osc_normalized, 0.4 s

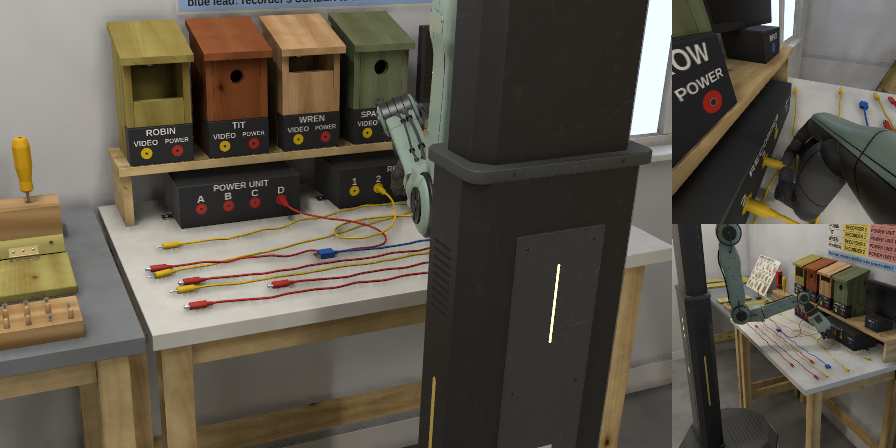R 567 -175 26, 49 14 -86, -3 -98 -18, 0, tips 20 46 128, 25 65 130, 8 54 76, -14 51 67. Base. Camera -976 626 630, 86 -36 -36, -38 -93 1

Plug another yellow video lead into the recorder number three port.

[-0.023, -0.002, -0.001, 0.000, 0.000, 0.000, 0.99, 0.000, 0.000, 0.000, 0.000, 0.000, 0.000, 0.000, 0.000, 0.000, 0.000, 0.000, 0.000, 0.002, 0.000, 0.001]
